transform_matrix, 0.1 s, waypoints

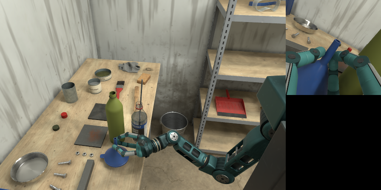R 119 564 113, 5 100 0, 100 -5 0, 10, tips 0 -26 153, 6 3 152, -6 3 152. Camera -454 365 820, 79 12 -60, 15 -99 0
matrix: -0.004 0.999 0.053 0.119 -0.002 -0.053 0.999 0.564 1.000 0.004 0.002 0.113; gripper: 0.010; thumb: 0.000 -0.026 0.153; index: 0.006 0.003 0.152; middle: -0.006 0.003 0.152

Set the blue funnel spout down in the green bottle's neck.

matrix: -0.004 0.999 0.054 0.120 -0.003 -0.054 0.999 0.565 1.000 0.004 0.003 0.119; gripper: 0.000; thumb: 0.000 -0.014 0.148; index: -0.006 -0.003 0.144; middle: 0.009 -0.005 0.143
